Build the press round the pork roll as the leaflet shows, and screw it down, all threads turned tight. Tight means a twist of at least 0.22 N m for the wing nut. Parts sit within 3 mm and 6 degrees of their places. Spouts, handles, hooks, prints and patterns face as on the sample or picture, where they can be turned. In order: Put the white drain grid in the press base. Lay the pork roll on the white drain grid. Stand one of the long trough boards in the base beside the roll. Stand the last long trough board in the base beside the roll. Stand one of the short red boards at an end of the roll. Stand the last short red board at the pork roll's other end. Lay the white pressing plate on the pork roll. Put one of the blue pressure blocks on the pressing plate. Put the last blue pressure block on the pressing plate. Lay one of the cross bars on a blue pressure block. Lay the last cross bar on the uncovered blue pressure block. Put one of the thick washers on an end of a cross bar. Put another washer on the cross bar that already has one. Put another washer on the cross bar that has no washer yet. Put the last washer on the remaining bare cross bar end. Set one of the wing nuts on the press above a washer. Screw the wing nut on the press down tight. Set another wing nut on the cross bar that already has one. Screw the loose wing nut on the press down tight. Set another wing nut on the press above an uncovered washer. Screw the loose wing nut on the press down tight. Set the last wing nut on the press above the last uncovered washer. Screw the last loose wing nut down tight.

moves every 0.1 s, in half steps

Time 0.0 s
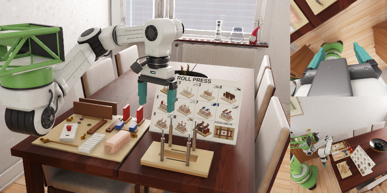C519 R513591486500600500582500443094e456552543

hold
R500496500
R500484500e500484500
R500468500e500468500
R498456499e500456500
R500448500e501452498
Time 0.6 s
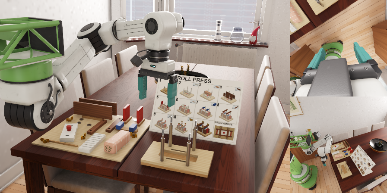C519 R513585486500600500582500443094e456546543

R500444500e501450498
R501448498e501452498
R498456499e500456500
R498456499e500456500
R500456500e500456500
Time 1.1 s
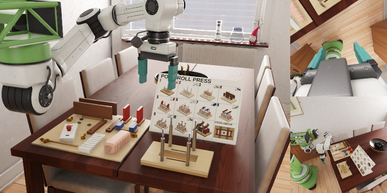C519 R513572486500600500582500443094e456533542

R500456500e500456500
R500458500e500456500
R500460500e500458500
R500470500e500464503
hold
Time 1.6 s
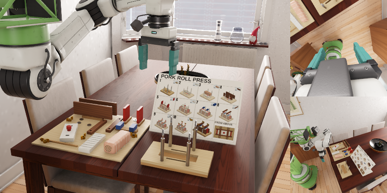C519 R513562486500600500582500443094e456522543

hold
hold
hold
hold
hold
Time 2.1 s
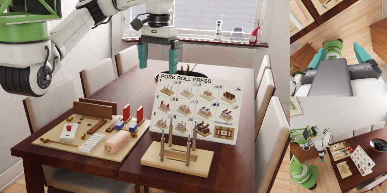C519 R513561486500600500582500443094e456522543

B503501500
B508504500
B515507500
B521509500
B527511500
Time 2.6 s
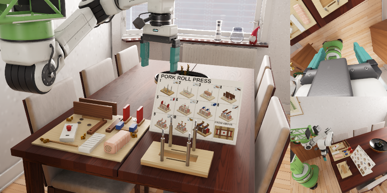C519 R514561494500600500582500443094e457522549

B531513500
R500498500 B534515500
B536516500
B537515500
B536515500
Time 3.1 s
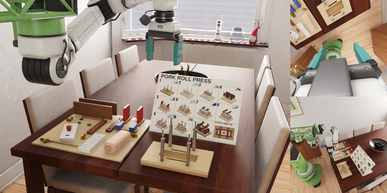C519 R519561514500600500582500443094e461522569

B533514499
B529513499
B524510500
B519508500
B512505500
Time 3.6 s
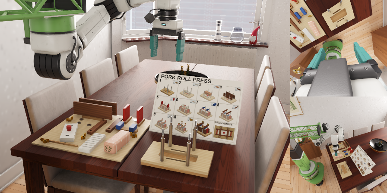C519 R521561527500600500582500443094e465522584

B505502500
hold
hold
hold
E499501
E484506
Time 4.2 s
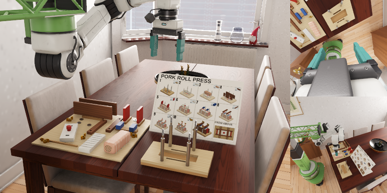C519 R522561529500600500582500443094e465522586

E459516
E435524
E430526
E447520
hold
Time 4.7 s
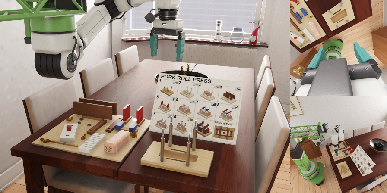C519 R522561529500600500582500443094e465522586

hold
hold
hold
hold
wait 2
Re508512502
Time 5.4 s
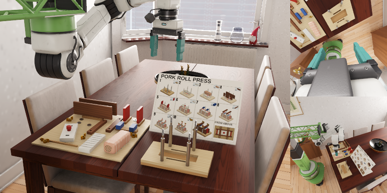C519 R522561529500600500582500443094e465522586

Re517528506
Re523538506
R497502501500500500480
R490512505
R477524512500498500500
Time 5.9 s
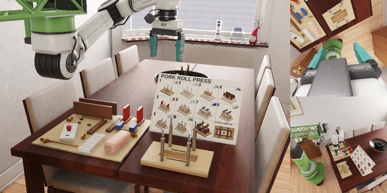C519 R521562529500600500582500443094e468528587

R462542521500496500500
R447558527500494500500e439524533
R439568533500492500500e416508532
R433574537500492500500e410518532
R431576538500492500500e417540530
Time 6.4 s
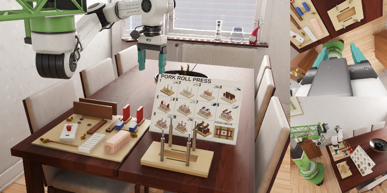C519 R507577537500600500585500448074e451533595

R431576537499494502500e419554528
R431574537499494502500e417554522
R431574537500492500500e414568518
R431574537500492500500e419606516
R433576537500492500500
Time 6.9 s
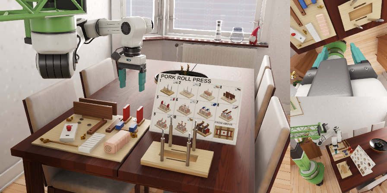C519 R491596545500600500588500453074e429552601

R433576537500492500500e415630491
R431574537500492500500e397598479
R500502500502500501500
hold
R498500499500500500500
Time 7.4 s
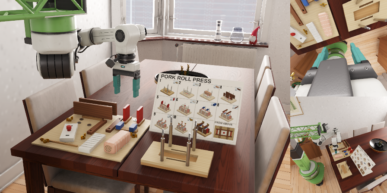C519 R485603548500600500589500454074e423559601

hold
hold
Re503512503
Re508536501
Re519558500
Re521564499
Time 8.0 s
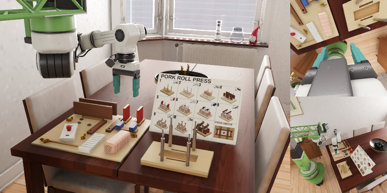C519 R485603548501600500589499455074e425565601

Re522556497
hold
hold
hold
R492510504e481494500
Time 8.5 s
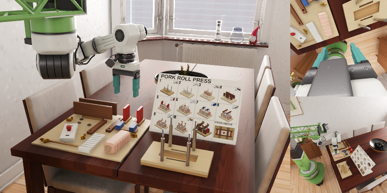C519 R485603548500600500589500455074e428572601

R482522511500498500500e452480499
R464538520500496500500e422488494
R451552526500494500500e404500486
R441564533500494500500e384518475
R436570536500492500500e377516464
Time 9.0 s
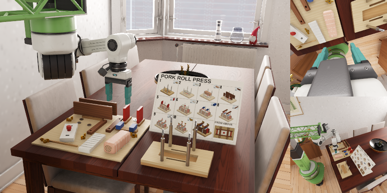C519 R475614554500600500591500458074e407572598

R433574537500492500500e378514454
R433574537500492500500e386524444
R433572537500492500500e393532436
R433574537500494500500e399528429
R433576537501494503500e410528429
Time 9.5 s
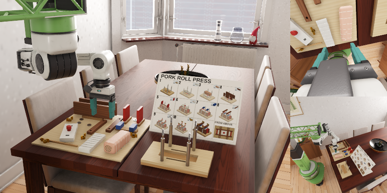C519 R459632563500600500593500464074e377578583

R436576536501492503500e426528430
R449574528500494500500e442524439
R462568521500496500500
R479554512
R492540504
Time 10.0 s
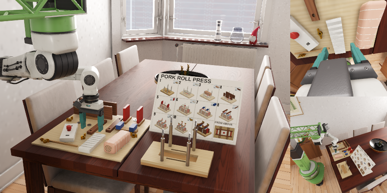C519 R446653571500600500595500468074e364585568

R500520500
hold
hold
hold
hold
R498512499
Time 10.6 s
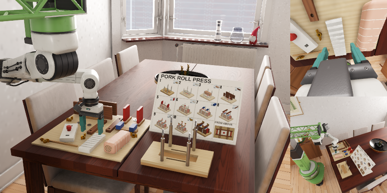C519 R446655571500600500595500468074e364586568

R496526499
R496542499
R498552499
R500548500
R500534500
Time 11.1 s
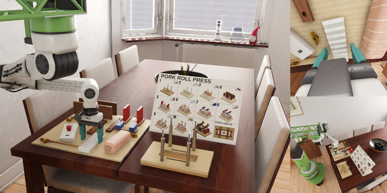C519 R445666570500600500595500468074e364592566

R500516500
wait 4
R500500500500500500460
R500500500500500500460
R500500500500500500460
hold
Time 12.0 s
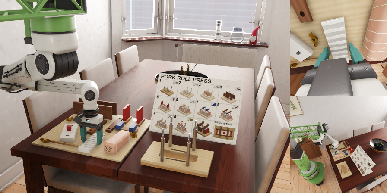C519 R445668571500600500595500468062e364593565

R500500500500500500460
R501500498500500500460
R501498498500500500490
R500498500500500500490
R500490500500500500490
R500476500
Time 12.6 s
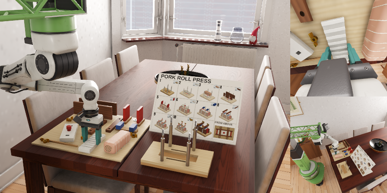C519 R445668570500600500595500468054e364593565

R503452499500502500500
R509426497500506500500e505460525
R525410493500512500500e520454542
R544406487500520500500
R561412482500530500500
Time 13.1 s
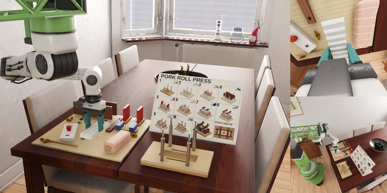C519 R450649569500600500592500460054e368584573

R574420478500536500500
R586432475500542500500
R595442472500546500500e623472580
R600450471500548500500e633472570
R602456470500550500500e639470558
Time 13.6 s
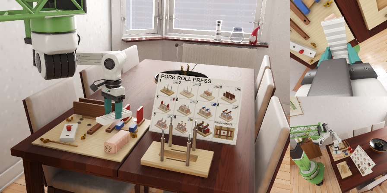C519 R473631563499600500570501429054e397576594

R605462469500552500500
R607466469501552498500
R607470469499552497500
R607472469498552499500
R607472468500552500500e627474497
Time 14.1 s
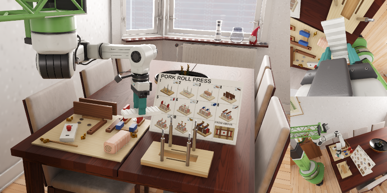C519 R501623554499600500529500404054e434571601

R607472468501552498500e622472487
R607478468501552498500e616478479
R609488470500552500500e610488473
R599504473500548500500e593498471
R583522477501540498500e574510472
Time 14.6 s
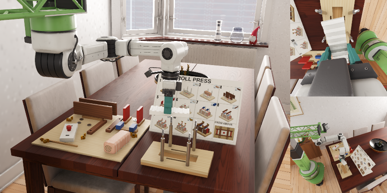C519 R529619546499600500482500402054e464566595

R557550485501528498500e547522479
R530576493501516498500e524538485
R511596499e502552492
R503608499e496560492
R498608499500500500500e494558492
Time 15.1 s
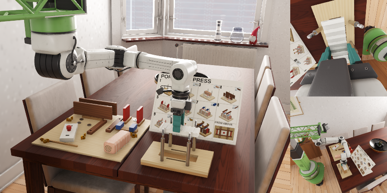C519 R538639544500600500468500405054e470576591

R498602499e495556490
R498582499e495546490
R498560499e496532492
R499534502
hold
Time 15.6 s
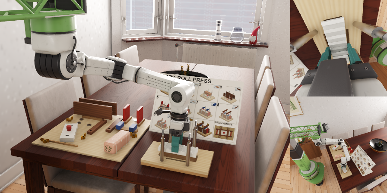C519 R537659544499600500468500405054e470587589

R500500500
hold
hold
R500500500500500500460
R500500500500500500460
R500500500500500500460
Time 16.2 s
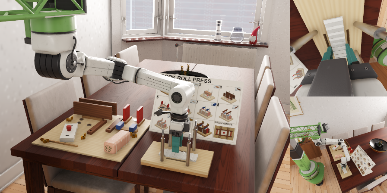C519 R537659544499600500468500405044e470587589

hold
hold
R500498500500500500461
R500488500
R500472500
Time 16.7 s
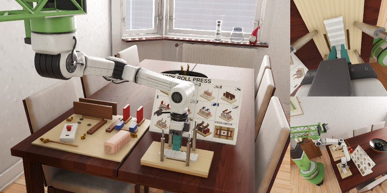C519 R537658544499600500468500405012e470587589

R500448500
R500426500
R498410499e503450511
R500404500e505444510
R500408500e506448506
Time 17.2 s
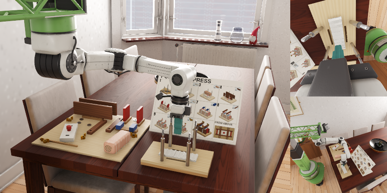C519 R537639544500600501468500405000e470576591

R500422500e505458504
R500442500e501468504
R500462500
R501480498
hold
